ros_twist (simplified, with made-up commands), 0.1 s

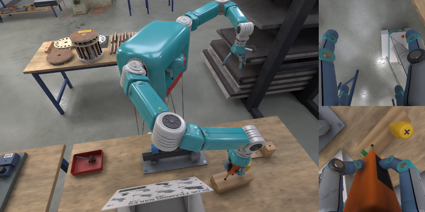R 537 -319 231, 0 -1 -100, 66 -75 0, 35, tips 0 -23 122, 24 0 122, 0 25 122, -24 0 122. L 383 328 322, -1 1 -100, 64 -77 -1, 126, tips 0 73 123, 73 0 123, 0 -73 123, -73 0 123. Base. Camera 435 -733 962, -35 59 -73, 88 47 -5

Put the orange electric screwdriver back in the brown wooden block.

right_twist: {linear: {x: -0.005, y: 0.005, z: -0.026}, angular: {x: 0.00, y: 0.00, z: 0.00}}
right_gripper: {position: 0.020}
right_thumb: {thumb_x: 0.000, thumb_y: 0.000, thumb_z: 0.000}
right_index: {index_x: 0.000, index_y: 0.000, index_z: -0.010}
right_middle: {middle_x: 0.000, middle_y: 0.000, middle_z: 0.000}
right_ring: {ring_x: 0.000, ring_y: 0.000, ring_z: 0.000}
left_twist: {linear: {x: 0.000, y: 0.000, z: 0.000}, angular: {x: 0.00, y: 0.00, z: 0.00}}
left_gripper: {position: 0.126}
left_thumb: {thumb_x: 0.000, thumb_y: 0.000, thumb_z: 0.000}
left_index: {index_x: 0.000, index_y: 0.000, index_z: 0.000}
left_middle: {middle_x: 0.000, middle_y: 0.000, middle_z: 0.000}
left_ring: {ring_x: 0.000, ring_y: 0.000, ring_z: 0.000}
cmd_vel: {linear: {x: 0.000, y: 0.000}, angular: {z: 0.00}}
